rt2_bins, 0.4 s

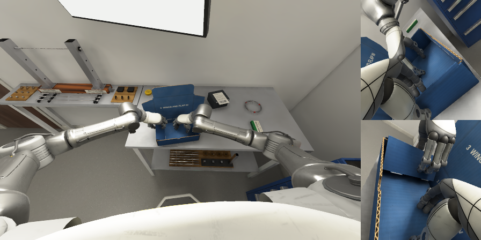R 564 -66 799, 0 1 -100, 53 85 0, 53, tips 13 16 134, 25 86 135, 6 86 135, -11 86 132. L 576 81 836, 22 -3 -98, -4 100 -4, 32, tips 15 -28 134, 25 -77 135, 6 -76 135, -11 -74 132. Base. Head -6 53. Camera 125 -8 1489, 60 -7 -80, -11 -99 0

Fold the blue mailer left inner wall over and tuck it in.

0 128 128 128 128 128 128 96 128 128 128 128 128 128 128 128 128 128 128 128 130 132 114 137 75 130 198 129 125 127 128 130 128 128 130 128 128 130 128 128 128 128 128 128
